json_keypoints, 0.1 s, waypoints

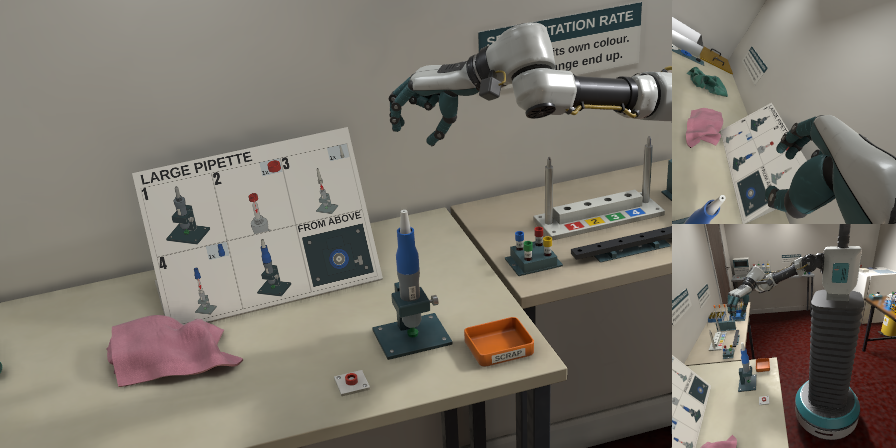R 501 -444 1203, 39 -13 -91, 88 -24 41, 42, tips 15 18 124, 24 75 125, 6 76 125, -10 40 66, -21 39 60. Base. Camera 384 1065 1910, 15 -86 -50, -99 -12 -10
{"arm": {"points": [454.6, -428.5, 1312.9, 473.7, -436.5, 1190.7, 528.8, -451.2, 1216.2], "thumb": [15.0, 17.9, 124.1], "index": [23.6, 75.2, 125.2], "middle": [6.2, 75.6, 125.2], "ring": [-9.8, 40.4, 65.8], "little": [-21.1, 39.2, 59.7]}, "base": [0.0, 0.0, 0.000]}

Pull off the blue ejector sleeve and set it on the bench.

{"arm": {"points": [458.7, -431.7, 1279.1, 474.7, -439.0, 1156.4, 529.0, -458.6, 1180.5], "thumb": [15.1, 17.6, 124.3], "index": [23.7, 75.3, 125.2], "middle": [6.1, 75.7, 125.2], "ring": [-9.8, 39.7, 66.7], "little": [-20.8, 38.8, 60.3]}, "base": [0.3, -0.1, -0.001]}
